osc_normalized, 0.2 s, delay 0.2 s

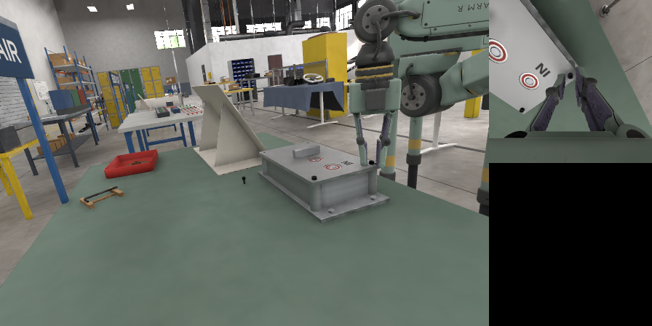R 547 6 953, 0 0 -100, -50 87 0, 18. Base. Camera 1070 247 1139, -60 -74 -30, -75 65 -12

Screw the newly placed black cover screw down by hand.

[-0.015, 0.006, -0.001, 0.001, 0.000, 0.707, 0.70, 0.000, 0.000, 0.000]
